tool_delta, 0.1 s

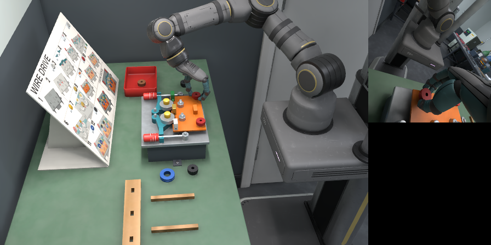R 36 656 881, 0 100 0, 89 0 -46, 20, tips 13 21 104, 20 54 106, 6 54 106. Base. Camera 1583, 0 66 76, 100 0 0

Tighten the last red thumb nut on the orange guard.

R500499500500500556483t501518496i499491497m499494497 B500500500
